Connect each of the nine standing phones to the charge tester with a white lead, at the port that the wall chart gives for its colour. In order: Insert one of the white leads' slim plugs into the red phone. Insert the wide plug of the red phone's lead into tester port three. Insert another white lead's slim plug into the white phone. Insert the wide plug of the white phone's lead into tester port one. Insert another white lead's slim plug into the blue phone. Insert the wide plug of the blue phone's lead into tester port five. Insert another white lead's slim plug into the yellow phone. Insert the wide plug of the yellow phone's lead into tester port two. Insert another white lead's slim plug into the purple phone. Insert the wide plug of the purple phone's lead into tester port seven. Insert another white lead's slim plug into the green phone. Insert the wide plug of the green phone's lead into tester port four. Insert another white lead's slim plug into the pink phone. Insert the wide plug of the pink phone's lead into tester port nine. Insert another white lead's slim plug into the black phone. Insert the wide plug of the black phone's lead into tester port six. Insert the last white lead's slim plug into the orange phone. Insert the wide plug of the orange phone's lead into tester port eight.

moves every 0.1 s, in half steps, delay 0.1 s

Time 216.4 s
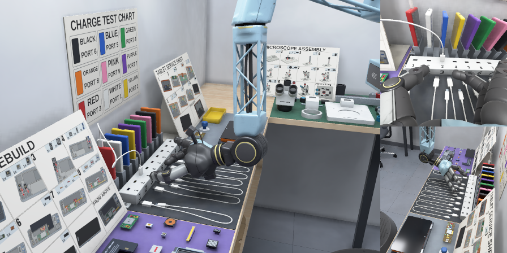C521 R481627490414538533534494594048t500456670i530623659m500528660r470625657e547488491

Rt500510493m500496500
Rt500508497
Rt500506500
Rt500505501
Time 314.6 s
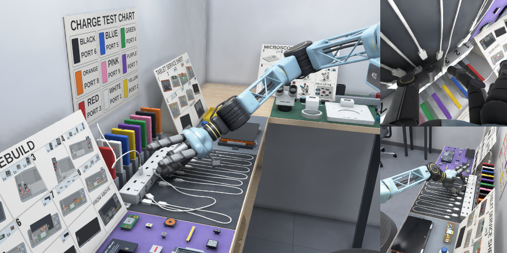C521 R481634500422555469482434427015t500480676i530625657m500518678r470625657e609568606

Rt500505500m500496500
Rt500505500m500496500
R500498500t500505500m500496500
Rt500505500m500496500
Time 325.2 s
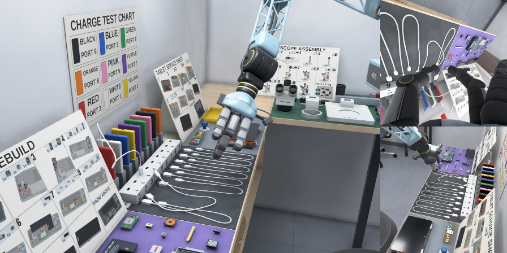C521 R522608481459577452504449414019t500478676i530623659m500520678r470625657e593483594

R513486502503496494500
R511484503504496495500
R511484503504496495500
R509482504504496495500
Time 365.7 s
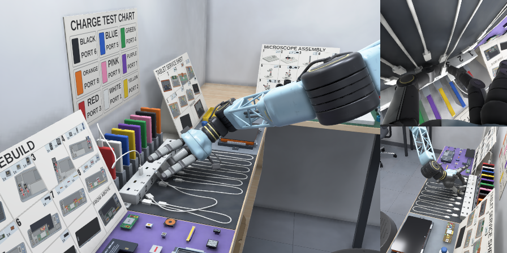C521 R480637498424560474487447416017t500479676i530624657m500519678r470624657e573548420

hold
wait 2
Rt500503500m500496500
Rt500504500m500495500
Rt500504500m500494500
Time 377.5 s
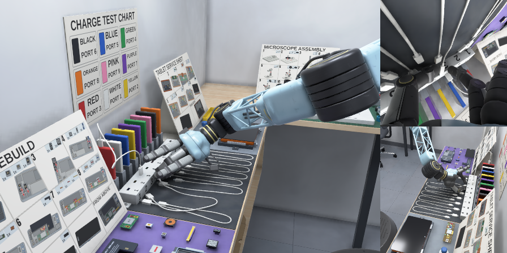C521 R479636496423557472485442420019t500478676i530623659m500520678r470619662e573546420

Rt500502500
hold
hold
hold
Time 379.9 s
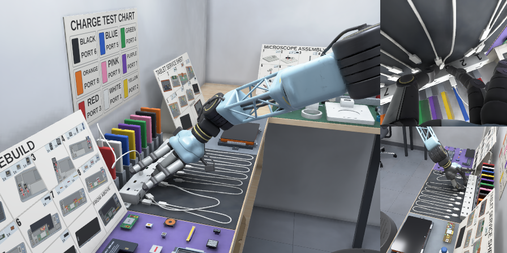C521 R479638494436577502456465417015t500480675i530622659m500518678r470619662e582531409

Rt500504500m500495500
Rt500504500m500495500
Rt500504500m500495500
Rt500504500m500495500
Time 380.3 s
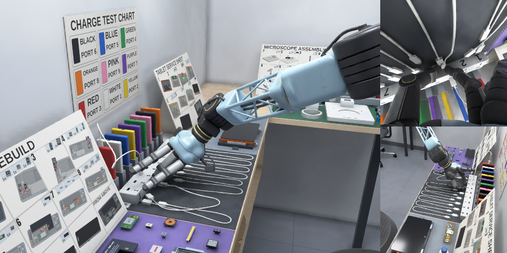C521 R479638494436577502456465417005t500484675i530622659m500512678r470619662e582532409

Rt500504500m500495500
R500498500t500504500
R500496500t500504500m500498500
R502494499t500501500m500498499
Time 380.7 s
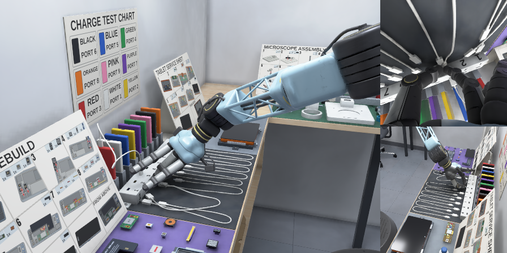C521 R479637494436577502456465417000t500487676i530622659m500508679r470619662e582531409

R503494501t500505498i500501499m500490496r500504496
Rt500509496i500497502m500484493r500501500
Rt500511495i500493506m500481491r500496503
Rt500511495i500492506r500494505
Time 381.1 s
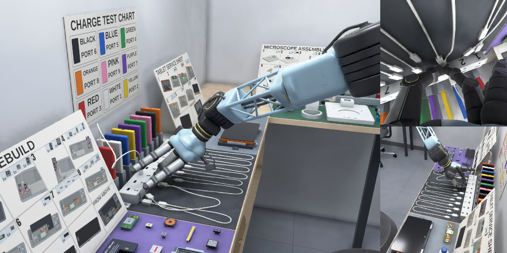C521 R480637494436577502456465417000t500488676i530618662m500506678r470619662e582530408

Ri500494505r500492506
Ri500495504r500492505
Ri500494504r500493504
Rt500506498i500492505m500490496r500492505
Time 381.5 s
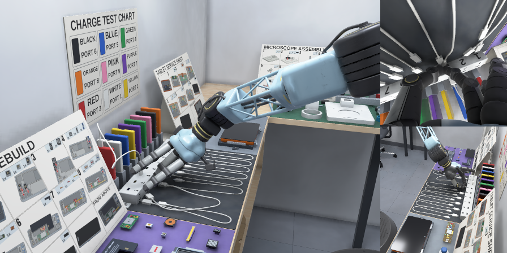C521 R480637494436577502456465417000t500488675i530611668m500506678r470609669e582531408

R500498500t500501499i500496503m500496498r500493504
R507490501t500498499i500505496m500501499r500501500
R515480503t500492500i500512492m500510500r500513491e512494489
R523476503t500488500i500518487m500515500r500516489e511490487
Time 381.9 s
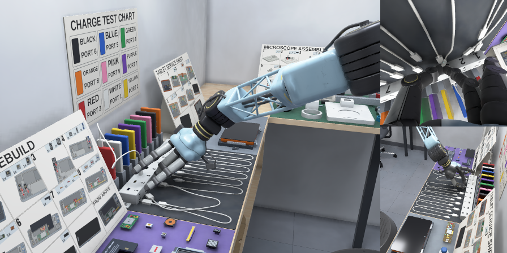C521 R481635494436577502456465417000t500487675i530603673m500508678r470605672e582530408

R523476503r500512491
R523474503t500493500r500511491
R521476504
R513486502i500505496
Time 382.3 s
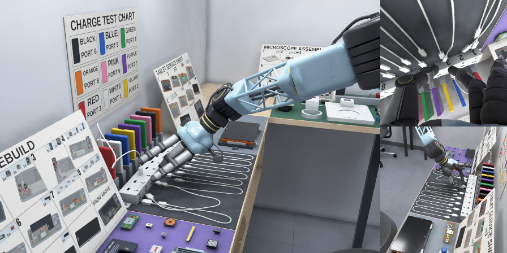C521 R486630495436576502456465417022t500476676i530617664m500521678r470621660e585527406

Rt500501500i500505496
Ri500505496m500499500
Ri500505496
hold
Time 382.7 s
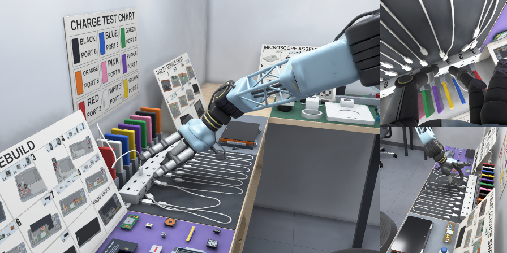C521 R487629495436577502456465417022t500476675i530622660m500522678r470624657e585525406

hold
Ri500502498
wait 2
R499504503489496501500
R497508506478490501500i500503497e455504539
R494510510473486501500
R495510507471486502500
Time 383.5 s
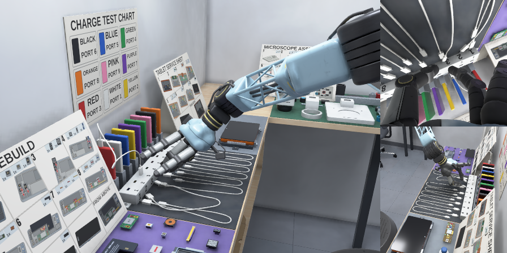C521 R486629496435576494459459419021t500477675i530623659m500521678r470624657e581525409

R496508505471486502500
R494508506471486502500
R494510506471484502500e441512570
R494510506471484502500e443514574
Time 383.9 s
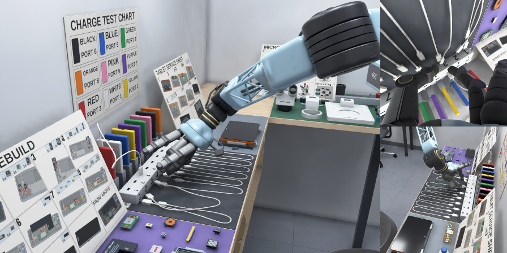C521 R485631496436572473467443425021t500477675i530622659m500521678r470624657e569525422

R494510506469486502500
R494510506471488502500
R494516501482490501500
R494522494e487524517
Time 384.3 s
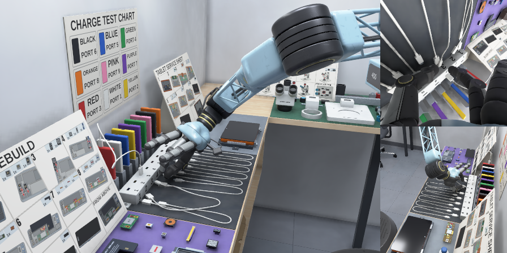C521 R484633497438563454475428435021t500477675i530622659m500521678r470624657e558528437

R496516489e502516496
R495506487
R496500489
R498502488
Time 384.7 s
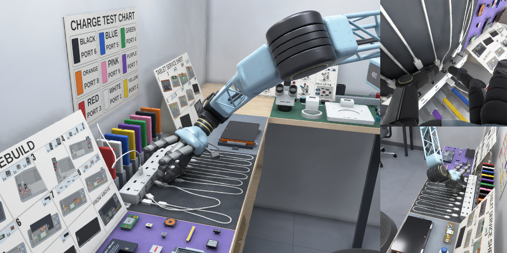C521 R482636495439562450477426437021t500477675i530622659m500521678r470624657e558531438

R496498484
R495498482
R496500484
R497500486
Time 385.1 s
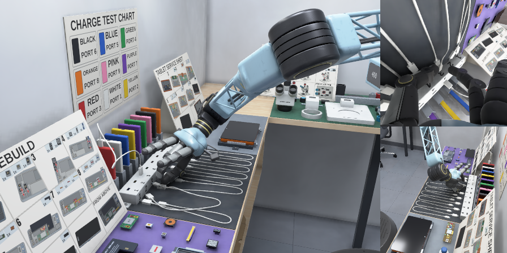C521 R482636492439562450477426437021t500477675i530622659m500521678r470624657e559530437

R497500490
hold
R500500500t500499501
hold
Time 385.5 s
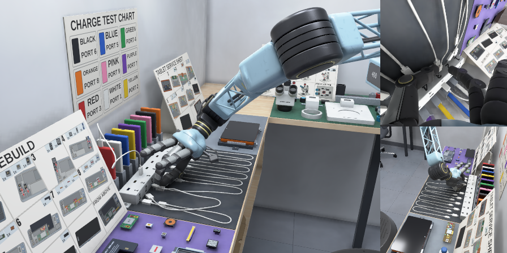C521 R481636490439562450477426437021t500477676i530622659m500521678r470624657e559529435

hold
R502496503
R507490505
R519472505e506486490
R527460503
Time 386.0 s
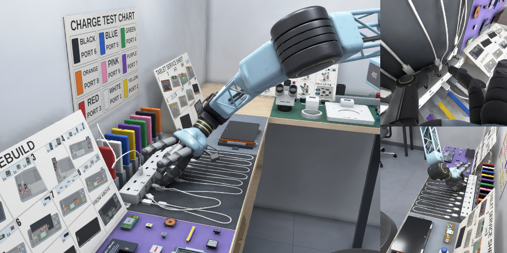C521 R482635490439562450477426437021t500476676i530622659m500521678r470624657e559528435

R519470501t500501500
R506490499
hold
hold
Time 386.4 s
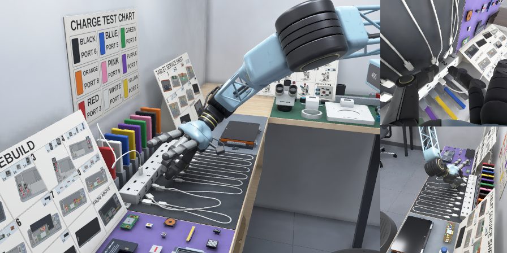C521 R485630491439562450477426437021t500477676i530622659m500521678r470624657e561525433

hold
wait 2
R518460495
R534428490e521446472
R527442491e518460476
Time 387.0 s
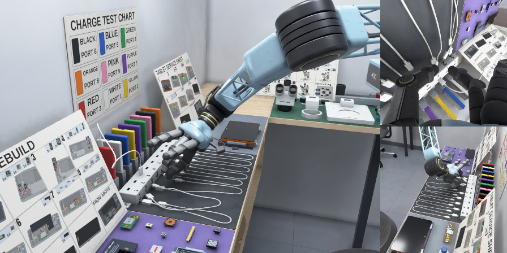C521 R487627490439562450477426437020t500477676i530622659m500521678r470624657e561522432

R511482499e507492492
Re500504500
hold
R500496500
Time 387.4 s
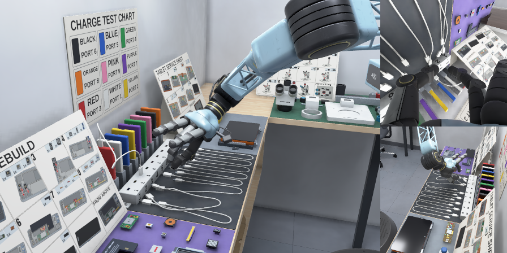C521 R490620489439562450477426437020t500477676i530622659m500521678r470624657e564518429

hold
hold
R498498501
hold
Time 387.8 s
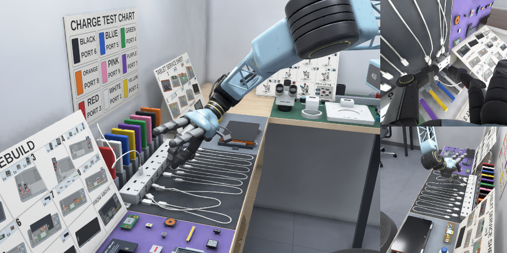C521 R490620489439562450477426437020t500477676i530622659m500521678r470624657e564518429

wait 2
Rt500496501m500504501
Rt500480506m500520505
Rt500460507m500545506
Rt500442501m500554501
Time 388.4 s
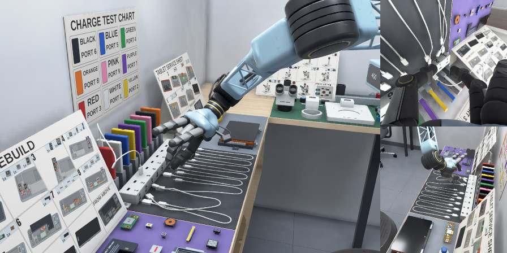C521 R490619489439562450477426437040t500468680i530622659m500531681r470624657e563518430

Rt500449496m500551495
Rt500465493
Rt500481494
Rt500489496
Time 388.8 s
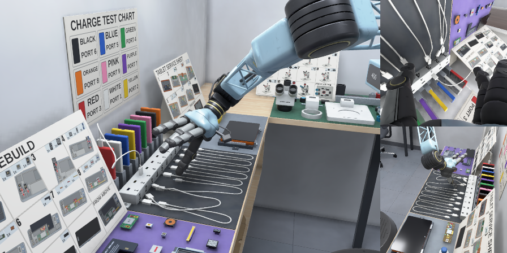C521 R490619489439562450477426437150t500414679i530622659m500588679r470624657e563518430

hold
Rt500501499i500502498m500497500
Rt500506500m500493500
Rt500510500m500491500
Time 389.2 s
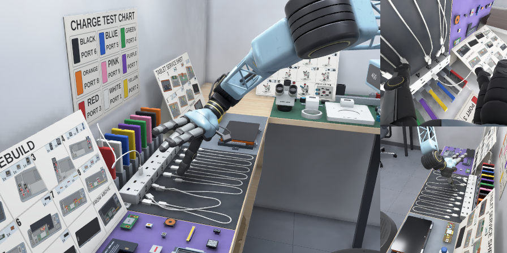C521 R490619489439562450477426437152t500409676i530622660m500588679r470624657e564518430

Rt500510499i500503497m500490499
Rt500510499m500490499
Rt500508499m500490499
Rt500507500m500490500
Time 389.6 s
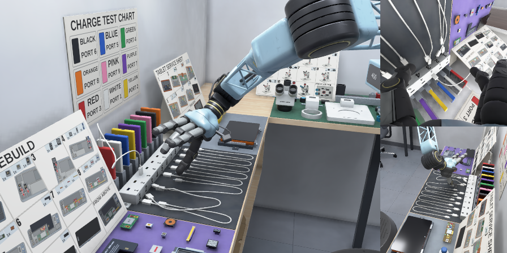C521 R490619489439562450477426437130t500422676i530621660m500575678r470624657e563518430

Rt500506500m500490500
Rt500507500m500489500
Rt500507500m500489500
Rt500508500m500488500
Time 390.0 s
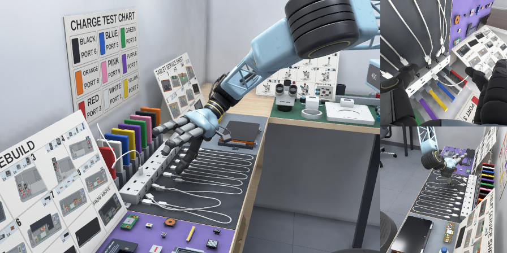C521 R490619489439562450477426437110t500429676i530621660m500562678r470624657e563518430

Rt500508500m500488500
Rt500509500m500488499
Rt500509500m500488494
Rt500509500m500489489
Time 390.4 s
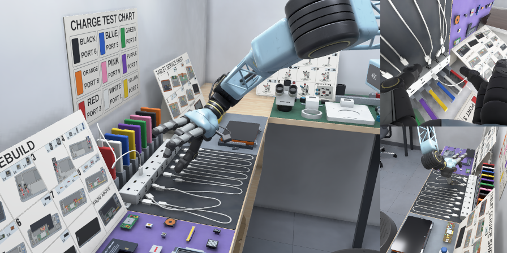C521 R490619489439562450477426437088t500437676i530621660m500548677r470624657e564518430

Rt500509500m500489485
Rt500509500m500490488
Rt500509498m500490493
Rt500510493m500490497
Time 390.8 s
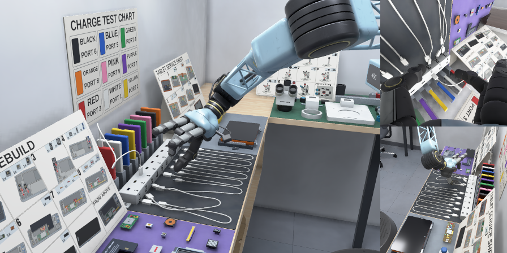C521 R490619489439562450477426437063t500447676i530621660m500533662r470624657e563518430

Rt500511488m500494499
Rt500511484m500494499
Rt500511487m500494499
Rt500509492m500495500
